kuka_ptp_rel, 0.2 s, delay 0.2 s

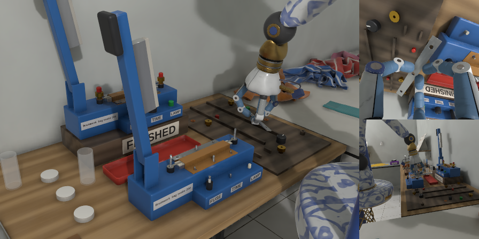R joints -5 11 35 128 -12 34 -65, 362 230 117, 14 10 -99, -39 92 4, 17, tips 0 -18 133, 12 8 131, -14 8 131. Torso joints 468. Base. Camera -494 504 528, 90 -8 -43, -8 -100 3

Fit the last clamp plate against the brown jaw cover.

PTP_REL {A1 -0.79, A2 -1.90, A3 3.51, A4 2.00, A5 -1.91, A6 -2.14, A7 -10.31}
GRIP(1.7)
